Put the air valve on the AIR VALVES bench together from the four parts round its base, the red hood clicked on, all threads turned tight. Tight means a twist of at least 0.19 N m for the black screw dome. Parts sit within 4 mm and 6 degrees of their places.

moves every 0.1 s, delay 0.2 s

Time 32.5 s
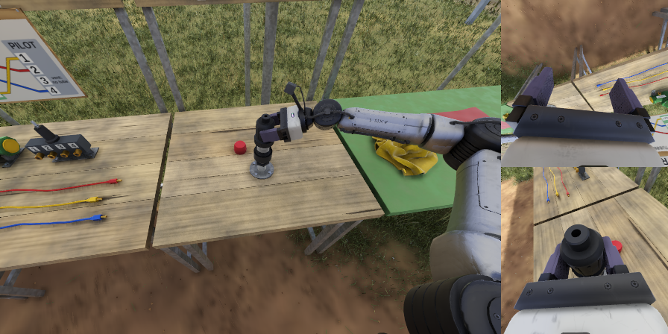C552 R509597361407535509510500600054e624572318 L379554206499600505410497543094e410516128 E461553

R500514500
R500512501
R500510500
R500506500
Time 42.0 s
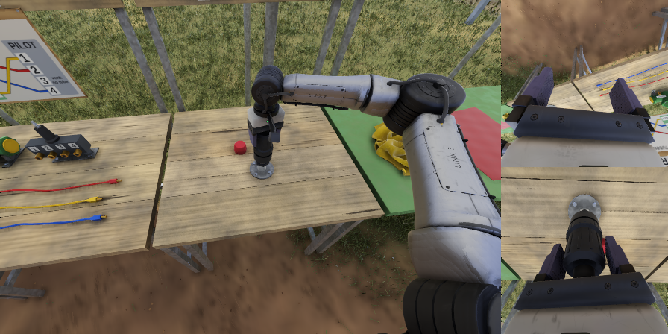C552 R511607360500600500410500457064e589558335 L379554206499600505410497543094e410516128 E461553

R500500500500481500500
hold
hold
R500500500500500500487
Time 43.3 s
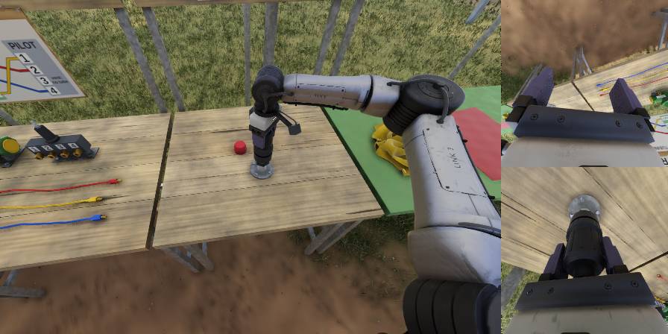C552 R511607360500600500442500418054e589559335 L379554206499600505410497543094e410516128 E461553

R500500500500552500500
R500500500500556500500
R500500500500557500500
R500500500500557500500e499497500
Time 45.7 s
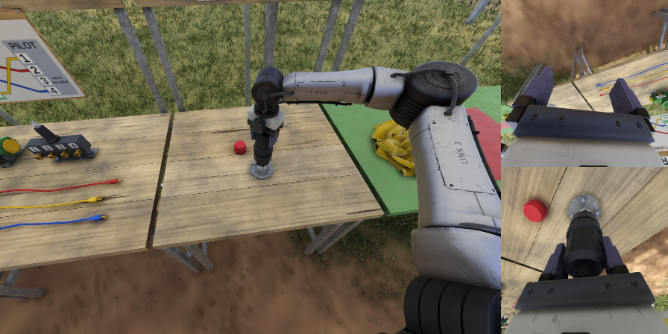C552 R511607360500600500577500436054e588552334 L379554206499600505410497543094e410516128 E461553

R500500500500543500500e499495499
R500500500500527500500
R500500500500511500500
hold
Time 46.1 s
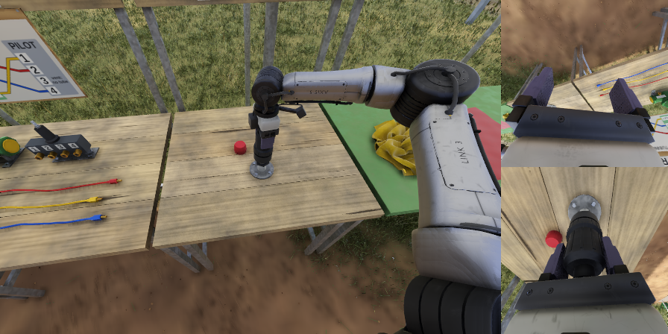C552 R511607360500600500519500402054e588551334 L379554206499600505410497543094e410516128 E461553

hold
R500500500500500500511
hold
hold
hold
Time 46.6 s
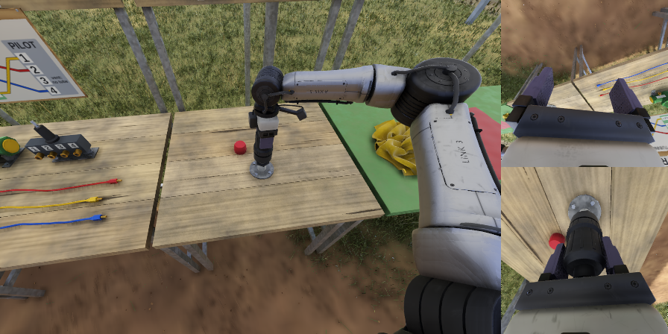C552 R511607360500600500514500401054e588551334 L379554206499600505410497543094e410516128 E461553

R500500500500494500500
R500500500500480500500
R500500500500465500500
R500500500500453500500
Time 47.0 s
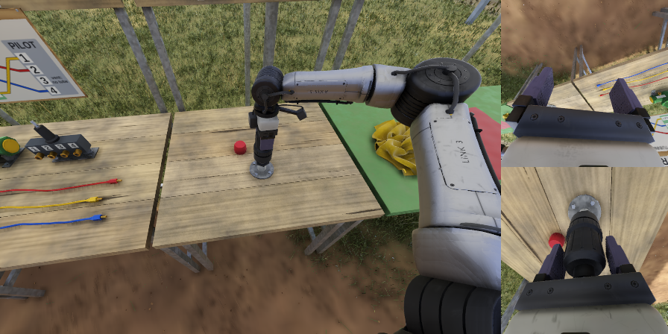C552 R511607360500600500517500401065e588551334 L379554206499600505410497543094e410516128 E461553

R500500500500446500500
R500500500500443500500e501501500
R500500500500443500500
R500500500500443500500
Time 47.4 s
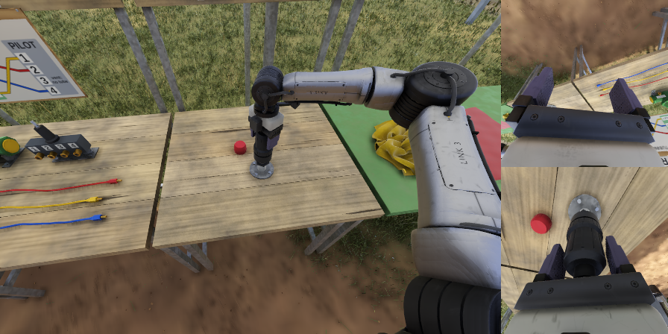C552 R511607360500600500572500430065e588553334 L379554206499600505410497543094e410516128 E461553

R500500500500443500500
R500500500500442500500e500501500
R500500500500442500500
R500500500500443500500
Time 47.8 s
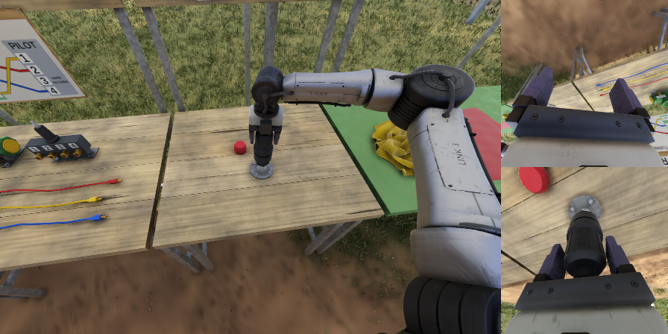C552 R511607360500600500600500506065e588554335 L379554206499600505410497543094e410516128 E461553

R500500500500443500500
R500500500500443500500e501501500
R500500500500443500500
R500500500500443500500
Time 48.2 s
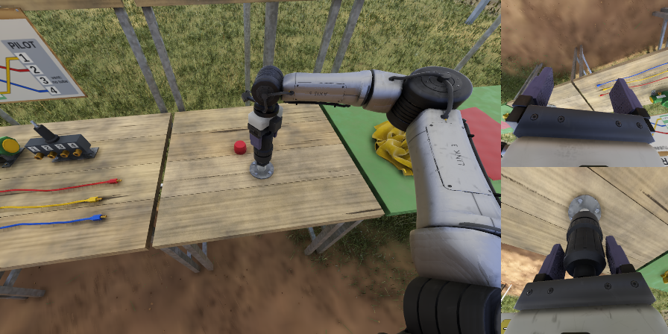C552 R511607360500600500563500578065e588555335 L379553206499600505410497543094e410516128 E461553

R500500500500443500500
R500500500500443500500e500500500
R500500500500443500500
R500500500500443500500
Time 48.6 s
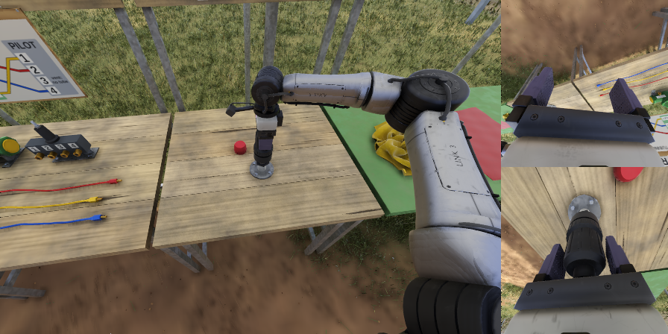C552 R511607360500600500485500599065e588556335 L379554206499600505410497543094e410516128 E461553

R500500500500442500500
R500500500500443500500e500501500
R500500500500443500500
R500500500500443500500
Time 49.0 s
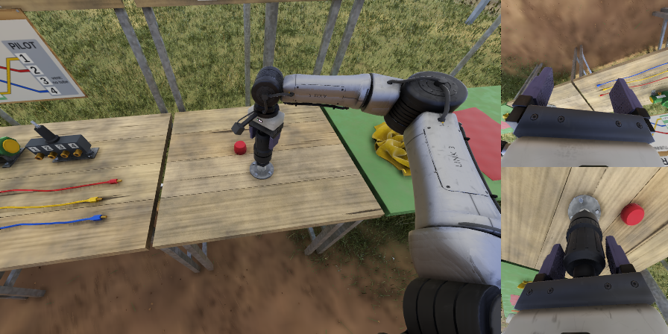C552 R511607360500600500411500546065e588557335 L379554206499600505410497543094e410516128 E461553

R500500500500443500500
R500500500500443500500e500500500
R500500500500446500500
R500500500500453500500
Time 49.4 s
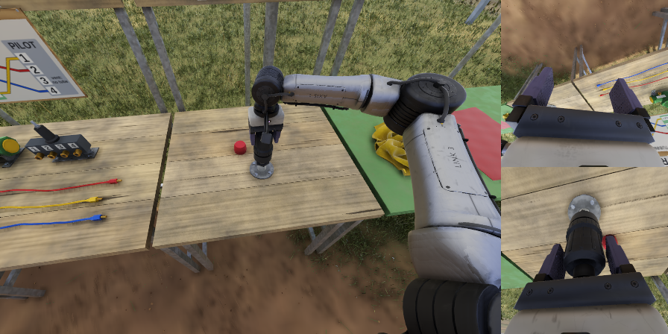C552 R511607360500600500403500476065e589558335 L379554206499600505410497543094e410516128 E461553

R500501500500464499500
R500500500500481500500
R500500500500494500500
hold
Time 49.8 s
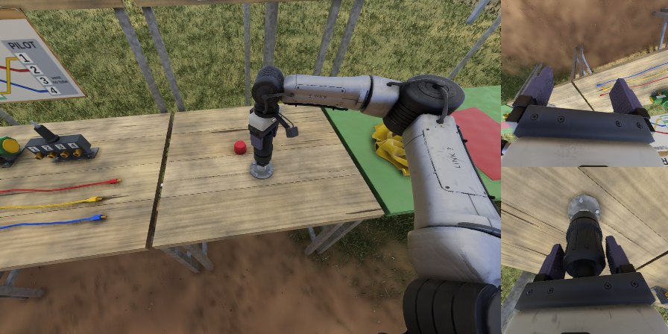C552 R511607360500600500439500420065e589559335 L379554206499600505410497543094e410516128 E461553

R500500500
R500500500500501500486
hold
R500500500500500500500
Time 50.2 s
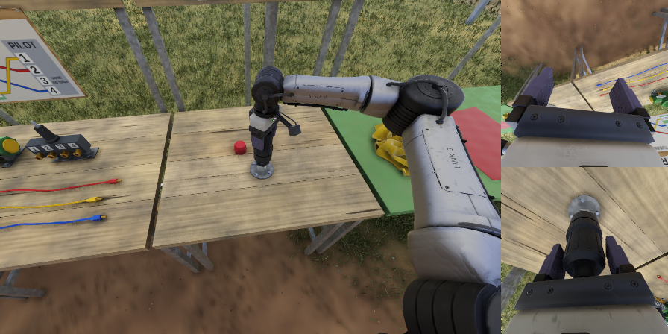C552 R511607360500600500444500417065e589559335 L379554206499600505410497543094e410516128 E461553

hold
hold
hold
R500500500500506500496
R500500500500520500500
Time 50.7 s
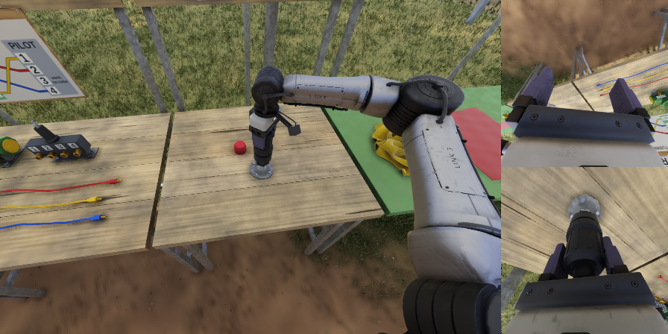C552 R511607360500600500444500417054e589559335 L379554206499600505410497543094e410516128 E461553

R500500500500536500500e499497500
R500500500500548500500
R500500500500554500500
R500500500500556500500e498496500
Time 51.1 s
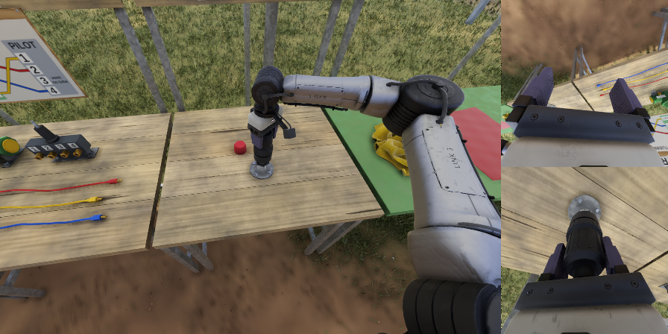C552 R511608360500600500423500436054e589559335 L379554206499600505410497543094e410516128 E461553

R500500500500557500500
R500500500500557500500
R500500500500557500500
R500500500500558500500e501496499
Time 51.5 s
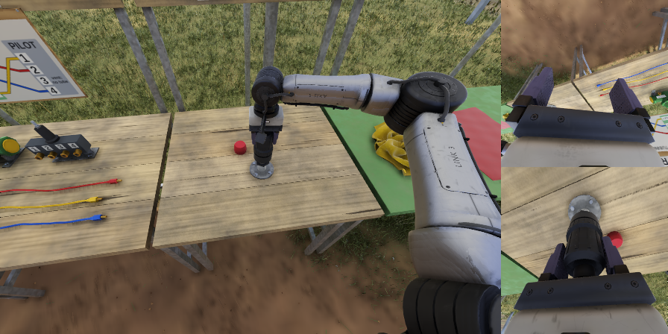C552 R511608360500600500401500510054e588557335 L379554206499600505410497543094e410516128 E461553

R500500500500558500500
R500500500500557500500
R499500500500557500500
R499500500500557500500e499497500
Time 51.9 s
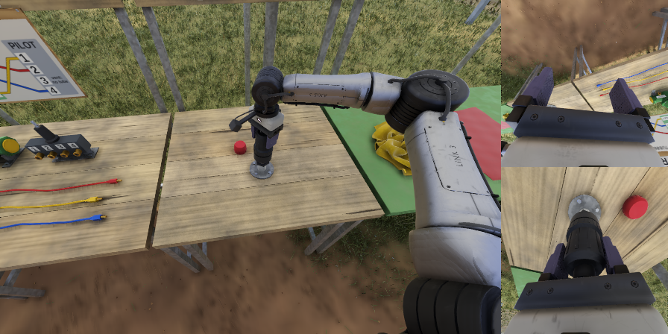C552 R511608360500600500441500581054e588556335 L379554206499600505410497543094e410516128 E461553

R500500500500557500500
R500500500500557500500
R500500500500558500500e500495499
R499500500500558500500
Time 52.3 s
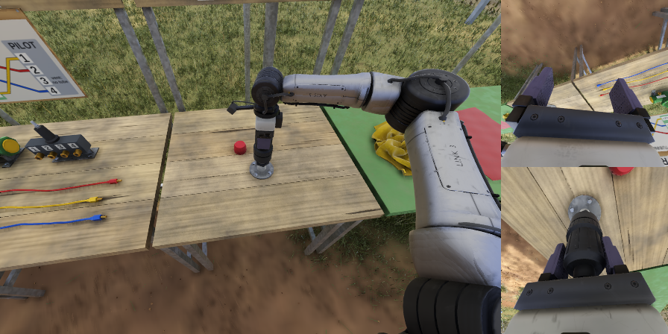C552 R511608360500600500519500598054e588556335 L379554206499600505410497543094e410516128 E461553

R499500500500557500500
R500500500500557500500
R500500500500557500500e501496499
R500500500500557500500
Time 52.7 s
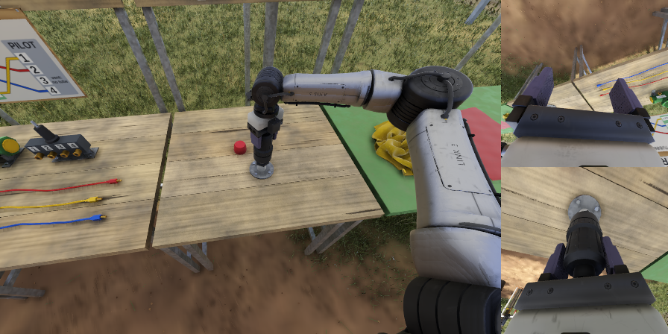C552 R511608360500600500585500552054e588555335 L379554206499600505410497543094e410516128 E461553

R500500500500558500500
R500500500500558500500
R500500500500557500500e500495499
R500500500500557500500
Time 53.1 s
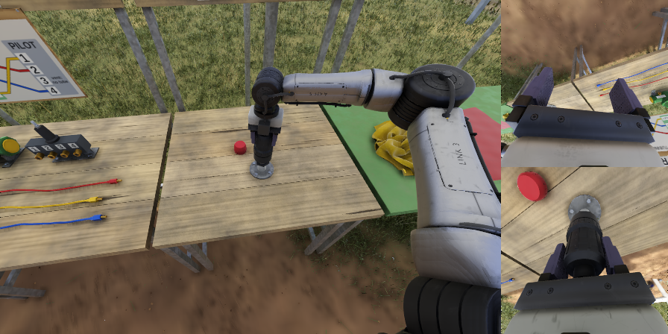C552 R511608360500600500596500472054e588554334 L379554206499600505410497543094e410516128 E461553

R500500500500554500500
R500500500500548500500
R500500500500536500500
R500500500500519500500
